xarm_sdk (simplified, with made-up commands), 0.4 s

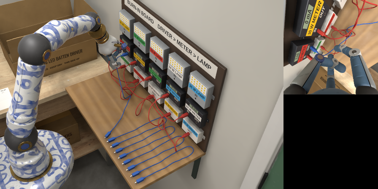R 555 193 186, 44 0 -90, -90 0 -44, 28, tips 0 28 102, 16 10 146, -16 9 147. Base. Camera 25 -831 1053, 40 61 -68, 85 -53 2
arm.set_servo_cartesian([554.9, 192.9, 186.1, -153.9, -0.1, -89.9])
arm.set_gripper_position(167)
arm.move_thumb(0.0, 28.2, 102.2)
arm.move_index(16.3, 9.5, 146.3)
arm.move_middle(-16.4, 9.4, 146.8)
base.move(0.0, 0.0, 0.0)

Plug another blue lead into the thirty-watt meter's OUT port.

arm.set_servo_cartesian([488.4, 92.0, 156.4, -171.6, -0.2, -89.7])
arm.set_gripper_position(168)
arm.move_index(16.5, 9.7, 145.9)
arm.move_middle(-16.3, 9.0, 146.2)
